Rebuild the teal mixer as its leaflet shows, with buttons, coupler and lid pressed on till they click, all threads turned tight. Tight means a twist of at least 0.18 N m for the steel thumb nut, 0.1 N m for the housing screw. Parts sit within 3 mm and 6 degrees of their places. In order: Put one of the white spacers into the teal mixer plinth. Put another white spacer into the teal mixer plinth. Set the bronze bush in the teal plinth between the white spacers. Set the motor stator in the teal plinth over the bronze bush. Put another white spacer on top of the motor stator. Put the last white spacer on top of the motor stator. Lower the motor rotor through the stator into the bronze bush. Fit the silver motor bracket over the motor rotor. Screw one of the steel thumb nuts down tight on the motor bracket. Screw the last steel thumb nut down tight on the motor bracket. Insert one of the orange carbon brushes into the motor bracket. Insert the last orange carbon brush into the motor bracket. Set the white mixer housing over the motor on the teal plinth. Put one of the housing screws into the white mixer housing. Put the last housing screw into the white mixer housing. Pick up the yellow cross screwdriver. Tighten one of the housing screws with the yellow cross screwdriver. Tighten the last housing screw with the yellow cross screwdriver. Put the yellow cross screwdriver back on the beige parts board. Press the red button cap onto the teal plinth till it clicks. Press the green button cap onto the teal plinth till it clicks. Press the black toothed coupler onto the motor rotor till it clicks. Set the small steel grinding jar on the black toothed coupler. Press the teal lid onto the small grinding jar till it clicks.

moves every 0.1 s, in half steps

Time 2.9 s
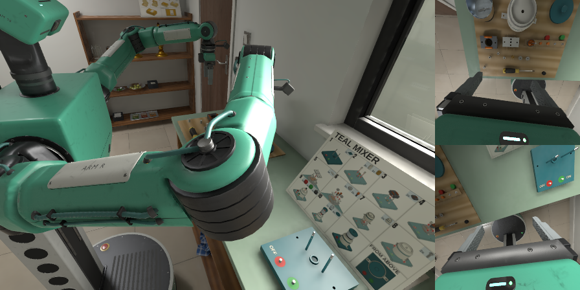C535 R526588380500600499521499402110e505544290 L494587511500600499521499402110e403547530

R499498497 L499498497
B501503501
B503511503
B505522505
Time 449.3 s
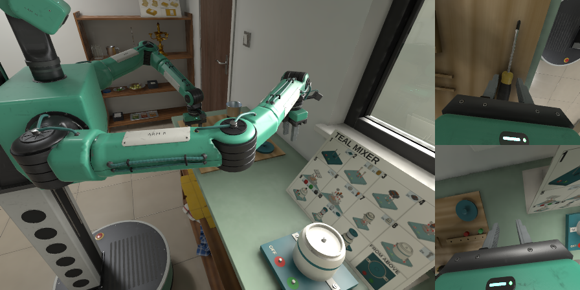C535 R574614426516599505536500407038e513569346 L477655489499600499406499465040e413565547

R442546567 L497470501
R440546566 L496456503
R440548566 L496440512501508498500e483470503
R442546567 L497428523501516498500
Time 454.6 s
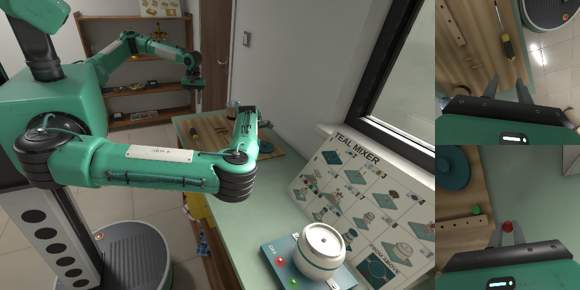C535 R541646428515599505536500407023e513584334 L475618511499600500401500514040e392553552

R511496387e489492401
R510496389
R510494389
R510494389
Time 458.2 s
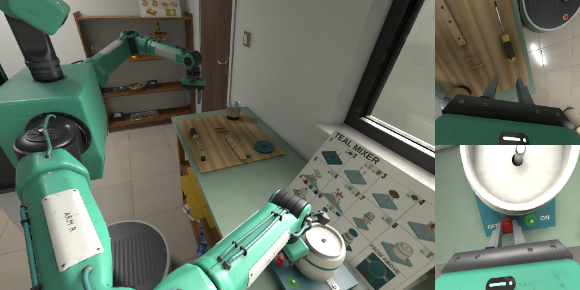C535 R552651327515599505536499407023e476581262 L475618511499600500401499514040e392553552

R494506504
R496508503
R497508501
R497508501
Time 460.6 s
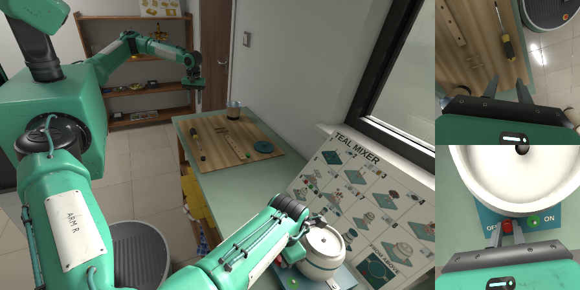C535 R552655327514599505536499407023e476582263 L476618511499600500401499514040e392553552

hold
hold
hold
R497498501500500500500
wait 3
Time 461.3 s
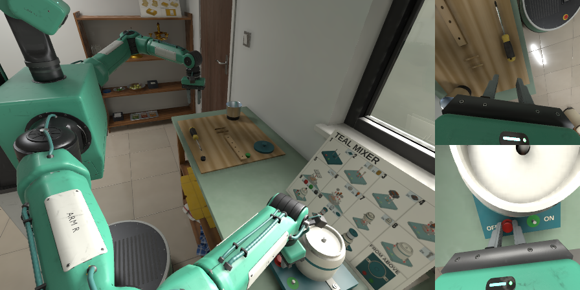C535 R552655327514599504536499407023e476582263 L475618511499600500401499514040e392553552

R497498501502500501510
R497498501500500500500
hold
R498482504502500501500
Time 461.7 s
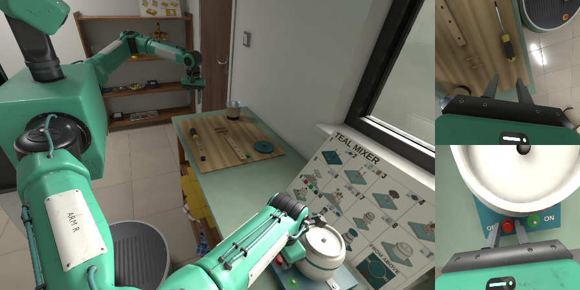C535 R552655327514599504536498407033e476582263 L475618511499600500401499514040e392553552

R498458508
R497448530
R494450562
R492466588
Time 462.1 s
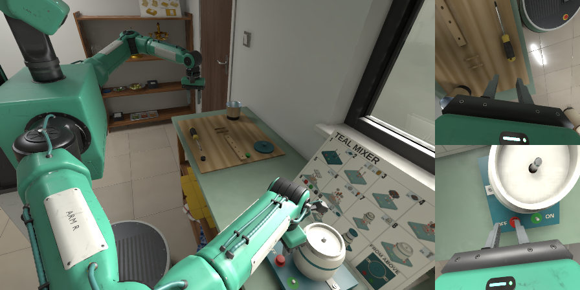C535 R551645334514599505536500407033e479580265 L475618511499600500401499514040e392553552

R492486601
R491498607e556504559
R489502608e556498563
R490500606503500499500
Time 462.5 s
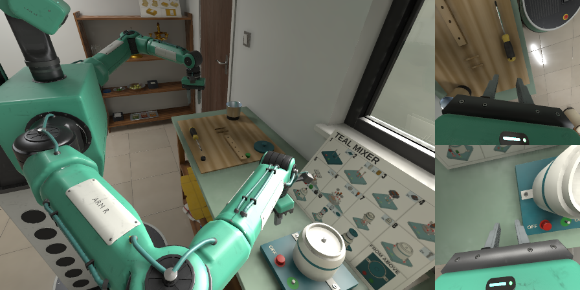C535 R550644357514599505536499407033e491581277 L476618511499600500401499514040e392553552

R491500607
R491500607
R491502607
R490502606e545504589
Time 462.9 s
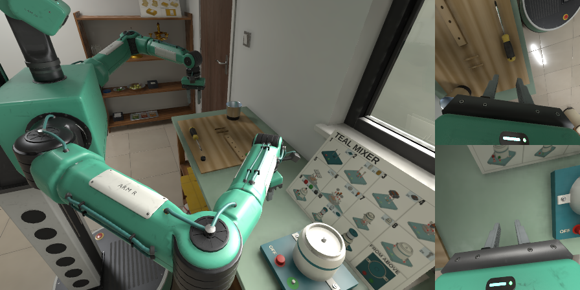C535 R548644381514599506536500407033e501583294 L475618511499600500401499514040e392554552

R490502606
R490500606
R490500606500500500503
R490502605e524506599
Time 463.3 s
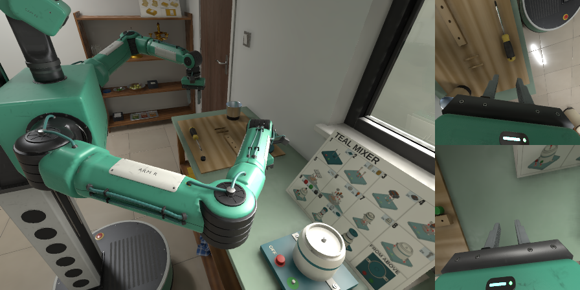C535 R547645405514599505536500407036e509584314 L475618511499600500401499514040e392554552

R492502606e519504601
R490500605e514506603
R490502605e508508605
R490500605e502504604
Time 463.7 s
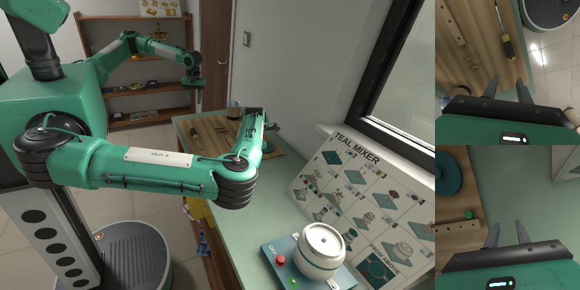C535 R545646429514599505536500407036e513585336 L475618511499600500401499514040e392553552

R490500605e496506607
R491502598e490508602
R492508588e485508593
R495516560e486508564
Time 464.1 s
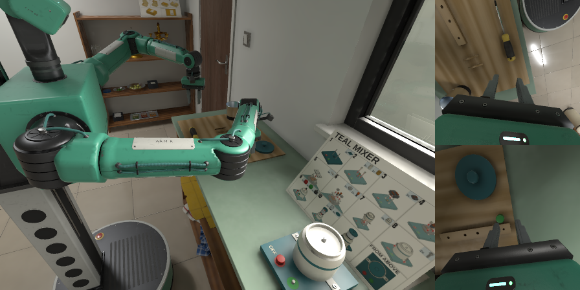C535 R544647451514599505536500407036e511586358 L475618511499600500401499514040e392553552

R496526527
R498522504503500499500
R499508497
hold
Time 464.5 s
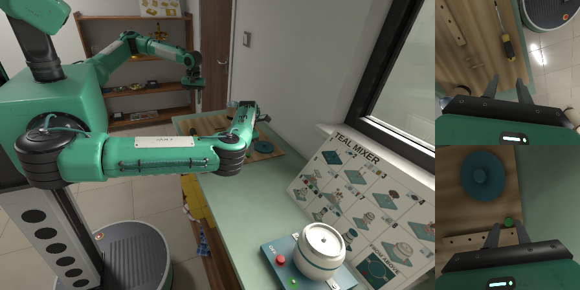C535 R544652455514599506536500407036e510588362 L475618511499600500401499514040e392553552

hold
hold
hold
hold
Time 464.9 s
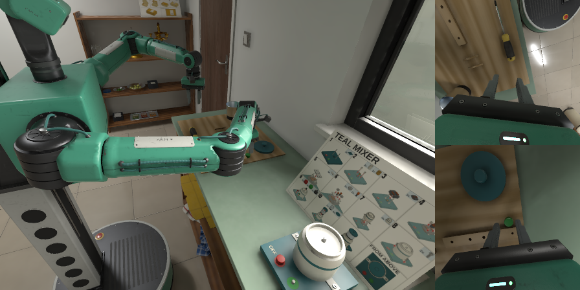C535 R544652455514599506536500407036e510588362 L475618511499600500401499514040e392553552

R499498493
hold
hold
hold
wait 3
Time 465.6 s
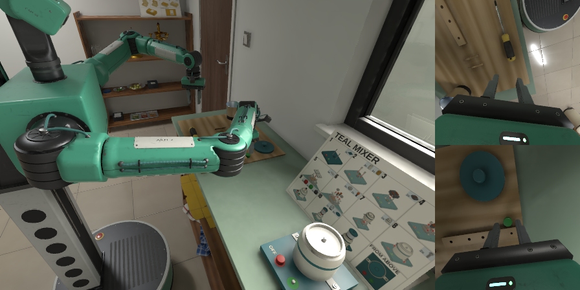C535 R544652454514599506536500407036e510588362 L475618511499600500401499514040e392553552

R497516496
R497534496
R496536498
R498528499
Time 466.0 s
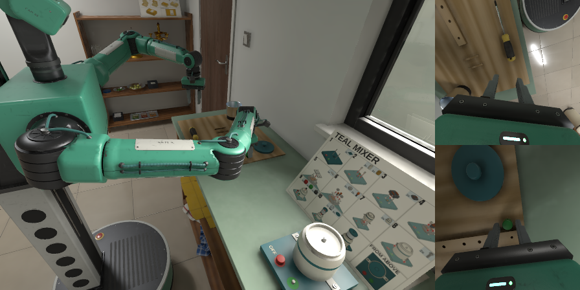C535 R543658454514599506536500407036e510591362 L475618511499600500401499514040e392553552

R499514497
hold
hold
R499498497500500500480
hold
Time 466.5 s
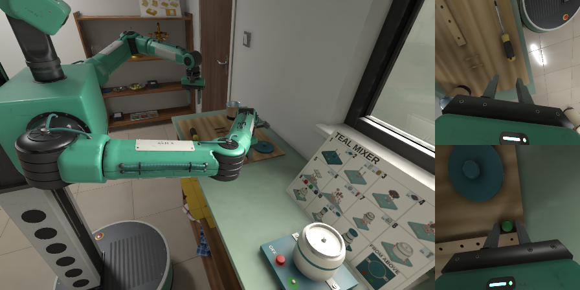C535 R543659454514599506536500407036e509592362 L475618511499600500401499514040e392553552

hold
hold
R499496497
R499480497500500500492
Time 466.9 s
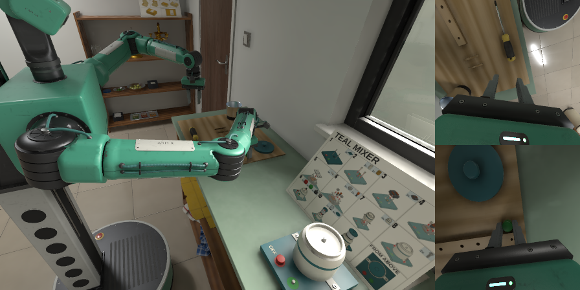C535 R544659454514599506536500407023e509592362 L475618511499600500401499514040e392553552

R497466496
R496464498
R498468499
R499480497
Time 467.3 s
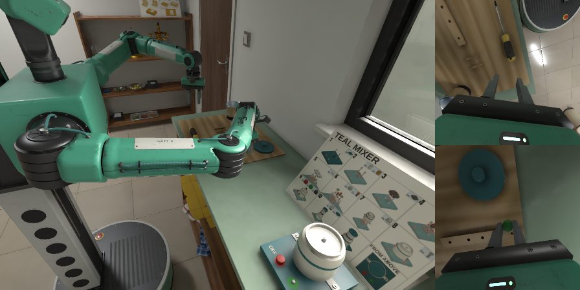C535 R543652454514599506536500407023e510589362 L475618511499600500401499514040e392553552

hold
hold
hold
R500480482e504486491
R503464463
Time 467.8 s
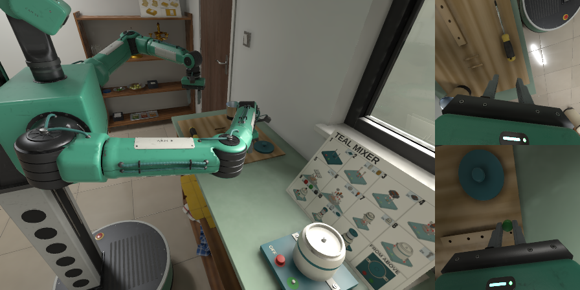C535 R543651453514599505536500407023e511587360 L475618511499600500401499514040e392553552

R506466429
R508478403
R511482392e508490403
R510484389e502488398
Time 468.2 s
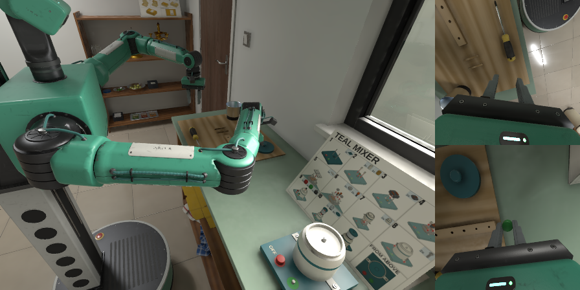C535 R545645434515599506536500407023e513584341 L475618511499600500401499514040e392553552

R508484390e496492404
R510482391e491492406
R510482391e485492408
R509484388e481492408
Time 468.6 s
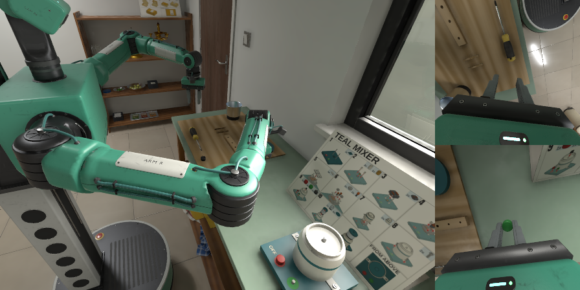C535 R547642410514599506536500407023e511582319 L475618511499600500401499514040e392553552

R510482391
R510484391
R510482391
R510484391e462490419
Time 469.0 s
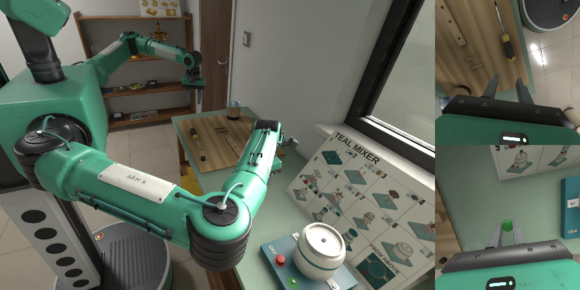C535 R550638386514599506536500407023e504581298 L475618511499600500401499514040e392554552

R510482391e462488428
R509482393e458488428
R509484393
R510482391
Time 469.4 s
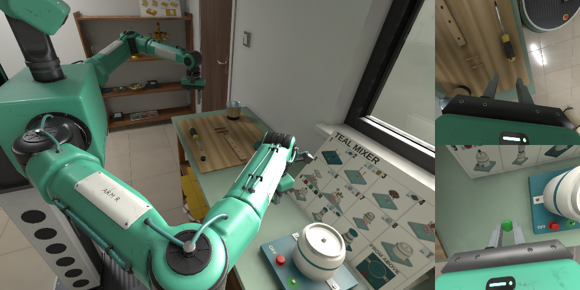C535 R552635362514599506536500407023e494578281 L475618511499600500401499514040e392553552

R508484390498500499500
R507484392
R509482393
R509482393
